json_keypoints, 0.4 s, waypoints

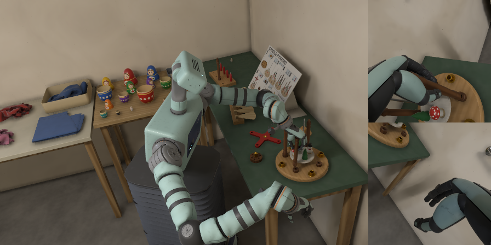R 574 -274 942, -1 0 -100, 72 70 0, 35, tips 12 15 104, 18 63 106, 4 63 105. L 542 68 959, -3 1 -100, -100 0 3, 11, tips 13 -27 104, 18 -52 105, 4 -50 105. Base. Camera 590 -1037 1897, -36 74 -57, 93 33 -16
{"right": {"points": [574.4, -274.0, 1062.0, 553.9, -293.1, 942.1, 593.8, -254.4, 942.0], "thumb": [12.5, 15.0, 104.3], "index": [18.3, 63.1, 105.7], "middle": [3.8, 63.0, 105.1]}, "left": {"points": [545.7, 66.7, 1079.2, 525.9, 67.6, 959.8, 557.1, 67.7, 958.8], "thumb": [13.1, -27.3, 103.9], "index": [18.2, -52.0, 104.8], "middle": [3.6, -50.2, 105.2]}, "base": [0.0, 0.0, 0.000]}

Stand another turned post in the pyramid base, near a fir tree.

{"right": {"points": [574.4, -273.8, 1062.0, 553.9, -293.0, 942.1, 593.5, -254.6, 941.9], "thumb": [12.5, 15.1, 104.3], "index": [18.2, 63.1, 105.6], "middle": [3.8, 63.1, 105.0]}, "left": {"points": [547.3, 66.1, 1075.4, 533.5, 66.4, 955.8, 553.5, 66.6, 955.2], "thumb": [14.1, -34.3, 101.9], "index": [17.1, -47.0, 103.8], "middle": [4.1, -47.2, 104.4]}, "base": [0.0, 0.1, 0.000]}
